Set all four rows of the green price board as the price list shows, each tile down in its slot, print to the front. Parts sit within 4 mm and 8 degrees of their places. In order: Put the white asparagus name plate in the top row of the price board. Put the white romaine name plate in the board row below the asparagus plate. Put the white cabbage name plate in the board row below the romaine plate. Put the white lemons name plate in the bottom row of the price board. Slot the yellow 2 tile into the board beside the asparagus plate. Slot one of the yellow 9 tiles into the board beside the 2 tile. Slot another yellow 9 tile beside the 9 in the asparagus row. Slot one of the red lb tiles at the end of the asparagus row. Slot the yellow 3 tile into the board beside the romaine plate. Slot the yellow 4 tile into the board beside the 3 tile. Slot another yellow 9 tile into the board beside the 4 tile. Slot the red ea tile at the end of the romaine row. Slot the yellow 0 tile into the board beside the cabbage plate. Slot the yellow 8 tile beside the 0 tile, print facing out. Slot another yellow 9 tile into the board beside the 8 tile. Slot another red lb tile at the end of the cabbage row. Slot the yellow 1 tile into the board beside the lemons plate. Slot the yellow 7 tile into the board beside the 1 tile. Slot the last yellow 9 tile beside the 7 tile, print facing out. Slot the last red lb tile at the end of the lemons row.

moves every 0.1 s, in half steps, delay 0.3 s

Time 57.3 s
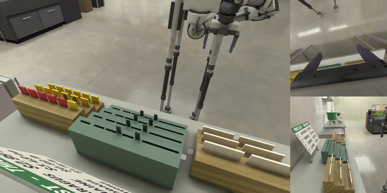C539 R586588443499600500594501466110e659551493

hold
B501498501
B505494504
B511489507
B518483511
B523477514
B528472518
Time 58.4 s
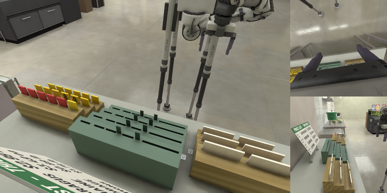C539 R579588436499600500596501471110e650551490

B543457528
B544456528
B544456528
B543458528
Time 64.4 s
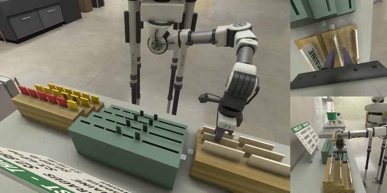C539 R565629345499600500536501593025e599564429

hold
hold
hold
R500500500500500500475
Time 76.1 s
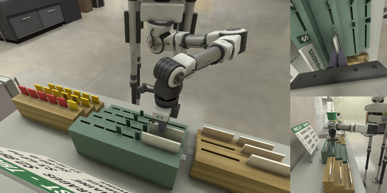C539 R515620346499600500536500593005e583562406

hold
hold
R500502500500500500520
hold
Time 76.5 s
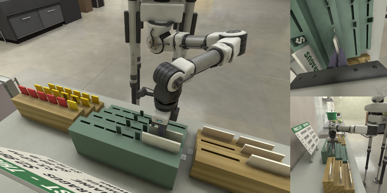C539 R515623346499600500536501593005e583564406

hold
hold
hold
hold
R500494500
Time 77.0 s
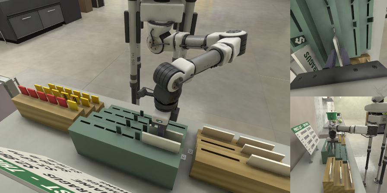C539 R515623346499600500536501593025e583564406

R500484500
R504468500
R512450498
R530444496
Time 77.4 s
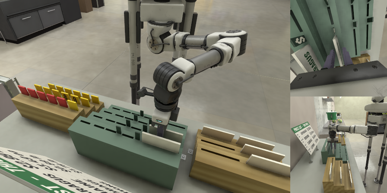C539 R515622346499600500536501593025e583564406

R559450490
R586466487
R603482483
R610496482
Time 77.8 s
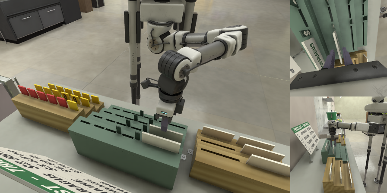C539 R521612345499600500536501593025e585560409

R613506481
R615512482
R614514484
R612514483
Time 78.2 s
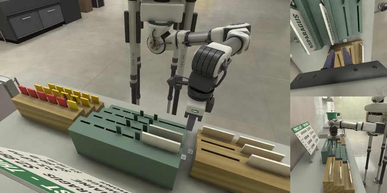C539 R540610342498600500536501593025e590561415

R612514483
R613516481
R613518481
R608524481
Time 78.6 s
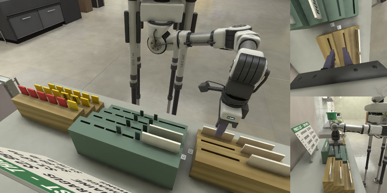C539 R563612338498600500536501593025e595564422

R605534484
R591546487
R568558488500500500500
R540562493
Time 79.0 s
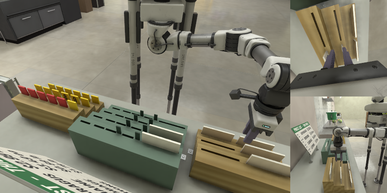C539 R586616334499600500536501593025e597568424

R517558496
R503542499
R498524499
R500510500
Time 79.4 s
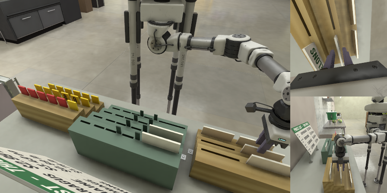C539 R598628332498600500536501593025e598574423

hold
hold
hold
R500500500500500500475
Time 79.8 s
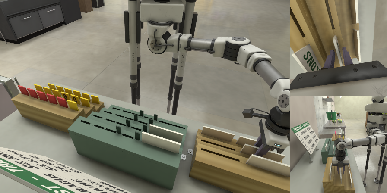C539 R598633332499600500536501593025e598577423

hold
hold
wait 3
R500494500
R500484500
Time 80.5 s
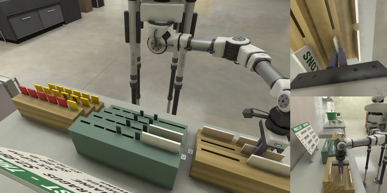C539 R598633332499600500536501593005e598577423

R500466500
R500446500
R493430501
R482424507
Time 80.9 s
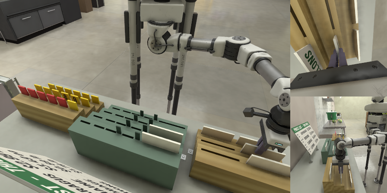C539 R598631332499600500536501593005e598576423

R461430516
R436442527
R413460534
R401476538
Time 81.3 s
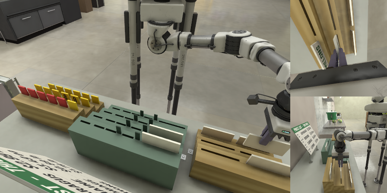C539 R596617333499600499536501593005e597570423

R396488540
R394496539
R393500541
R393500541
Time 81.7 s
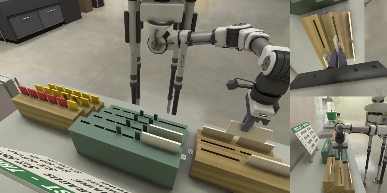C539 R578609340499600499536501593005e598564427

R393500541
R393500541500500500500
R393502541
R394506539
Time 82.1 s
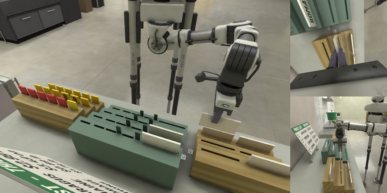C539 R556609349499600500536501593005e598562429

R398516539
R406528536
R425542528
R452554516
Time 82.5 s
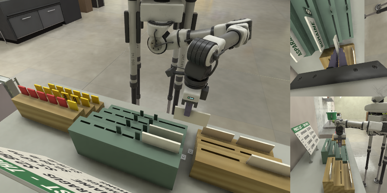C539 R535610357499600500536501593005e595559425

R477558508
R492556503
R497542501
R500524500
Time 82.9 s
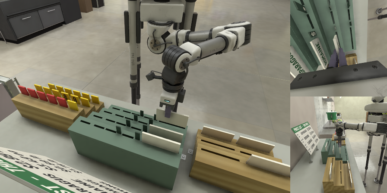C539 R521619362499600500536500593005e592560419

hold
hold
R500500500
hold
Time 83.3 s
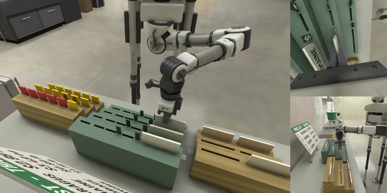C539 R521627363498600500536500593005e593564418

hold
R500506500
R502512501
R503520499
R501522498
R500524500
R500520500
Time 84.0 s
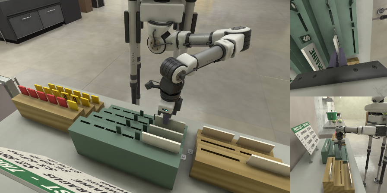C539 R521628363498600500536500593005e593565418

R500512500
hold
hold
R500502500500500500520
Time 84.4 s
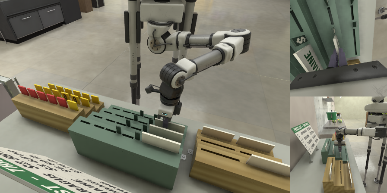C539 R521632363498600500536500593005e593567417

hold
hold
hold
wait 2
R500494500
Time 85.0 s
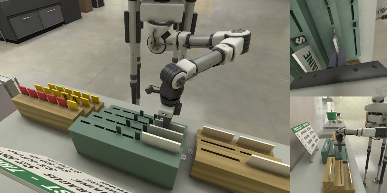C539 R521633363498600500536501593009e593567417

R500486500
R504468500
R512450498
R530442496
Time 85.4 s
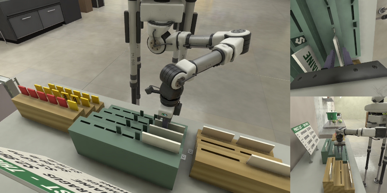C539 R521632363498600500536500593025e593567417

R559450490
R586466487
R605482484
R612496483
